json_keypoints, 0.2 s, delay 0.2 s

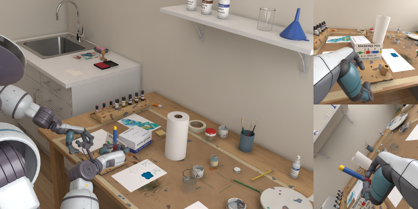R 645 31 952, 62 78 -12, 77 -63 -10, 0, tips 24 41 133, 27 71 135, 8 51 81. L 605 242 829, 3 -60 -80, -100 -5 0, 27, tips 24 -25 133, 25 -91 135, 8 -54 93. Base. Camera -171 -1099 1854, 61 66 -44, 75 -66 5
{"right": {"points": [570.8, -62.4, 966.7, 637.5, 37.0, 953.5, 652.9, 24.3, 951.5], "thumb": [24.3, 40.6, 132.7], "index": [27.1, 70.9, 135.2], "middle": [7.6, 50.5, 80.7]}, "left": {"points": [601.0, 314.2, 925.2, 581.2, 240.9, 829.3, 628.3, 243.4, 829.2], "thumb": [24.2, -25.0, 133.3], "index": [25.1, -90.7, 135.3], "middle": [8.3, -54.3, 93.0]}, "base": [0.0, 0.0, 0.000]}

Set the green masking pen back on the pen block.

{"right": {"points": [589.0, 13.3, 952.6, 645.6, 119.4, 946.4, 662.2, 108.6, 944.5], "thumb": [25.2, 46.3, 130.5], "index": [27.9, 66.0, 132.3], "middle": [7.6, 50.7, 81.0]}, "left": {"points": [600.9, 314.1, 924.9, 581.1, 240.7, 829.0, 628.2, 243.3, 829.0], "thumb": [24.3, -24.9, 133.3], "index": [25.1, -90.2, 135.2], "middle": [8.3, -54.3, 93.2]}, "base": [-0.1, 0.0, 0.000]}
